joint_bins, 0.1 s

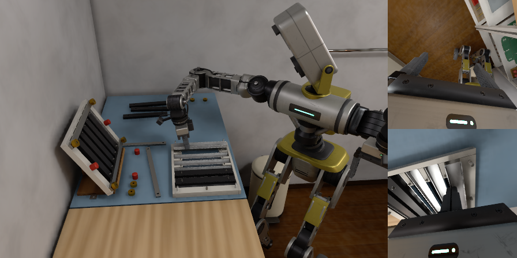R joints 46 84 -45 112 -82 97 72, 329 -377 50, -14 14 -98, -70 -72 0, 1. L joints 125 75 -91 124 117 -112 50, 300 300 222, 0 0 -100, -7 -100 0, 110. Torso joints 326. Base. Camera 1129 361 818, -64 -56 -53, -66 75 0

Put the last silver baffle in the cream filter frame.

127 127 127 128 127 127 128 1 128 128 128 128 128 128 128 255 128 128 128 128
